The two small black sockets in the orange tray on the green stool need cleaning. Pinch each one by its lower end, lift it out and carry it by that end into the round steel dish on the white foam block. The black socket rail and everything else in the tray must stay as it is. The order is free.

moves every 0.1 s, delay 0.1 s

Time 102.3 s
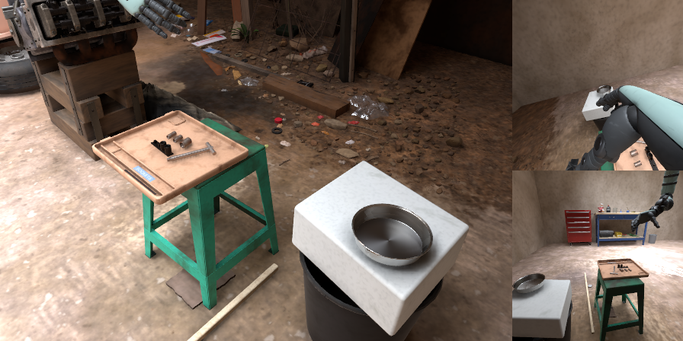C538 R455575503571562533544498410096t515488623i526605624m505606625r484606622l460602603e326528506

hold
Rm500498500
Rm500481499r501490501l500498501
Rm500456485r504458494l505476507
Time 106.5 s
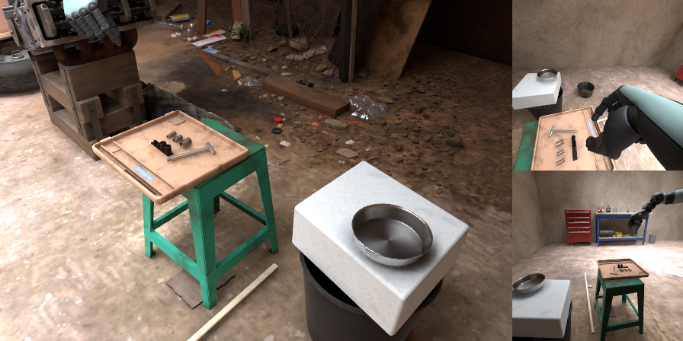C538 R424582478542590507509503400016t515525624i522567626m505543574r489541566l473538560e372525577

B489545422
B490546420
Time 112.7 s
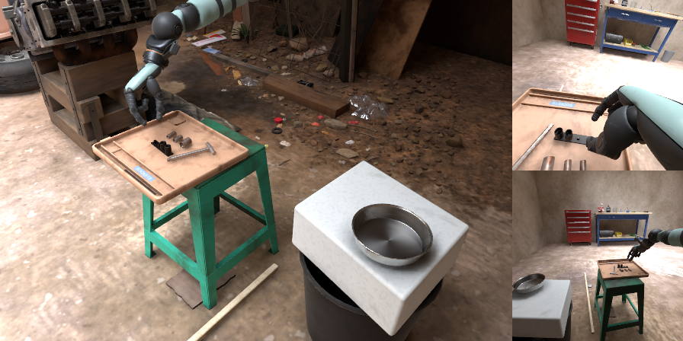C538 R436636479524590464413504451016t515525624i522567626m505543574r489541566l473538560e498575576

R513522482
R511519486
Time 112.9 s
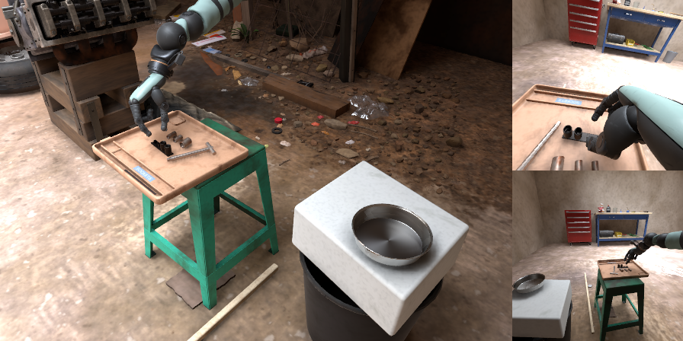C538 R439641475524591465414503449016t515525624i522567626m505543574r489541566l473538560e491576578

R507515491
R503509497
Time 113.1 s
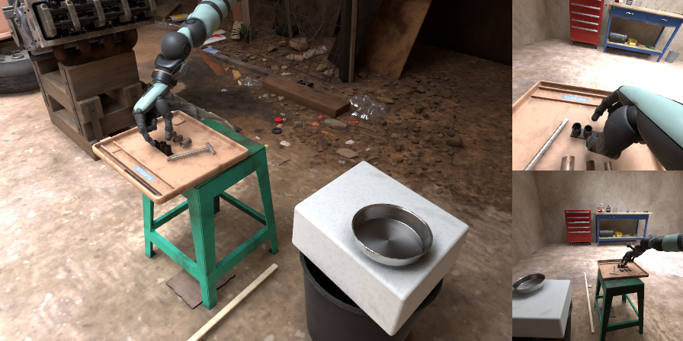C538 R442645471524590465414503449016t515525624i522567626m505543574r489541566l473538560e485577578

hold
hold
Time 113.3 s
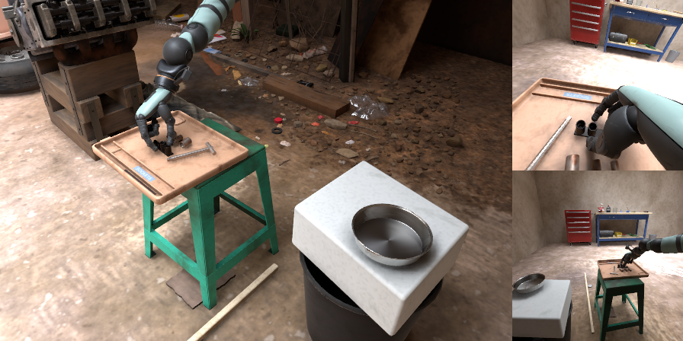C538 R443647471524591465414503449016t515525624i522567626m505543574r489541566l473538560e484577578

R500503500t501502500i500498500
R500505500t500505500i499495500
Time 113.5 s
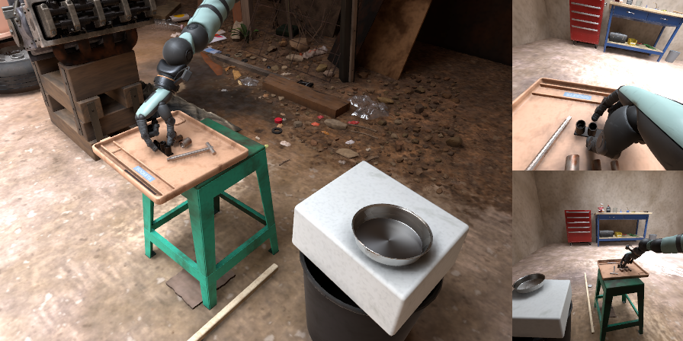C538 R442647471524591465414503449015t515525624i522567626m505543574r489541566l473538560e484577578

Rt500505500i499494500
R500501501t500505500i500494500
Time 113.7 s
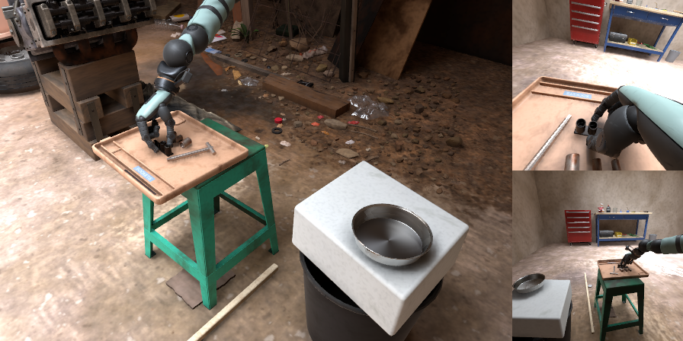C538 R443648471524590465414503449010t515528624i522563626m505543574r489541566l473538560e484578577

Rt500505500i500494500
Rt500505500i500494500
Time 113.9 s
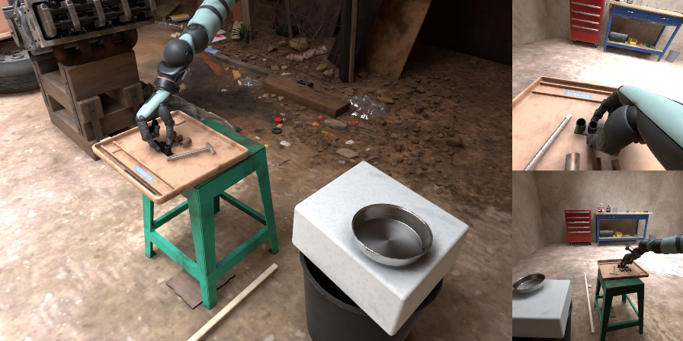C538 R443648471524590465414503449008t516529625i522560626m505543574r489541566l473538560e484577578

Rt499505500i499494500
Rt500502499i500497499
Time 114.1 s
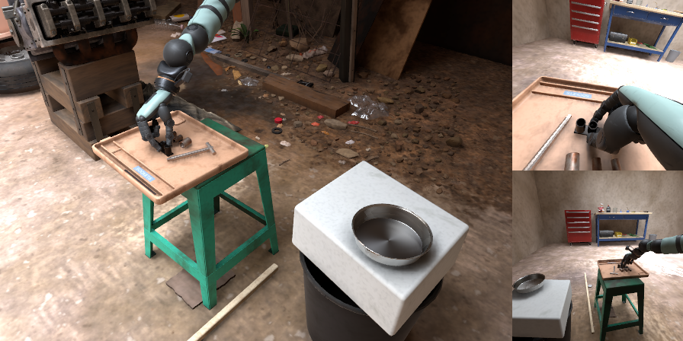C538 R443648471524590465414503449005t516531625i521558627m505543574r489541566l473538560e484577578

R500502500t500507498i500493497m500500499r500500499l500500499
Rt500512496i499490495m500500497r500500497l500500497
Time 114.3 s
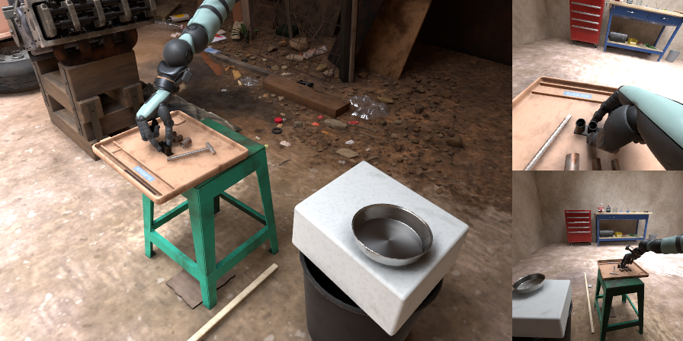C538 R443648471524590465414503449005t516530625i521557626m505543574r489541566l473538560e484577578

Rt500513496i499489495
R500500500m500500497r500500497l500500497
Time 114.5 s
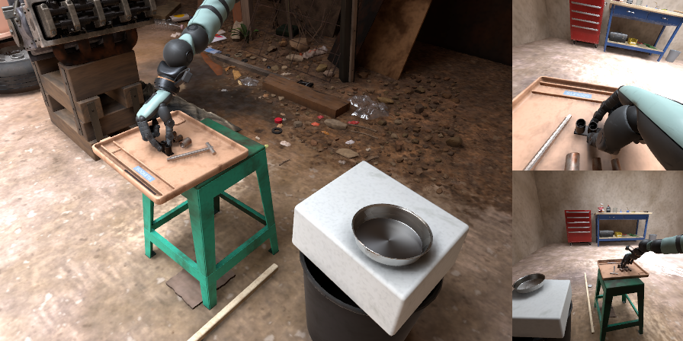C538 R443648471524590465414503449004t515531624i521556625m505544572r489541564l473538558e484578578

R499495500i499489496m500500497r500500497l500500498
R499488500t502510497i499491497m500500497l500500498
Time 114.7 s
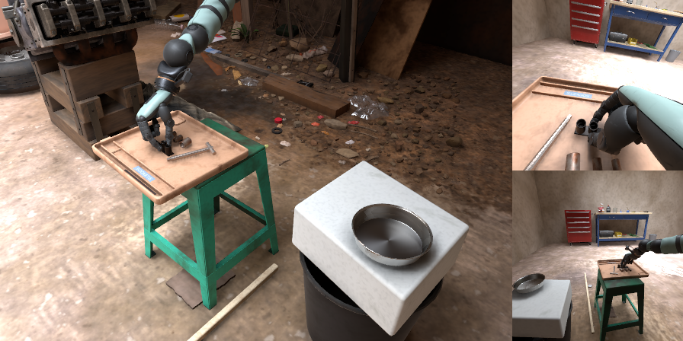C538 R443648471524591465414503449003t514532624i521556625m505544571r489541562l473538556e484578578

R500481500t503507498i499494498m500500497r500500497l500500498
R502475499500499500500t503505499i499495498m500500497l500501498
